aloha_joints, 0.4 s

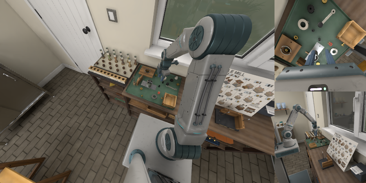R joints -18 30 2 110 -2 40 72, 506 159 150, -1 -1 -100, -78 -63 1, 34. Torso joints 540. Base. Camera -14 174 755, 47 18 -87, 35 -94 0
[-0.317, 0.529, 0.035, 1.924, -0.036, 0.701, 1.263, 0.31, 0.540, 0.000, 0.000, 0.000]

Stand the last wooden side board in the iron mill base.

[-0.446, 0.684, 0.138, 1.645, -0.114, 0.832, 1.111, 0.31, 0.540, 0.000, 0.000, 0.000]
